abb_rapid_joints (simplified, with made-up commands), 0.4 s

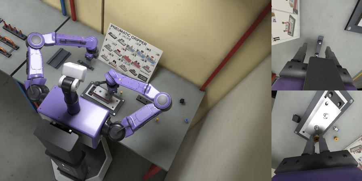R joints 119 38 72 130 81 91 -73, 338 -79 120, 0 0 -100, 74 67 0, 19. L joints 119 35 55 97 -44 -84 -20, 519 160 84, 0 0 -100, -100 10 0, 65. Torso joints 691. Base. Camera -320 -342 1547, 46 8 -88, 40 -91 13
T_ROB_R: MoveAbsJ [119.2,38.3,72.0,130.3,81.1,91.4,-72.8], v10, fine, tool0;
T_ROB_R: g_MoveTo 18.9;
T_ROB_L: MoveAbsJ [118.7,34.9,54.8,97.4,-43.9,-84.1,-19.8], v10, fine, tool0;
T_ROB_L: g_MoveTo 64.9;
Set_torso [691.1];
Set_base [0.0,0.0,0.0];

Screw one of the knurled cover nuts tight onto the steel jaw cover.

T_ROB_R: MoveAbsJ [115.7,38.8,75.2,130.0,78.3,94.6,-6.7], v40, fine, tool0;
T_ROB_R: g_MoveTo 0.0;
T_ROB_L: MoveAbsJ [118.7,35.0,54.8,97.4,-43.8,-84.2,-19.9], v10, fine, tool0;
Set_base [0.1,0.0,0.0];
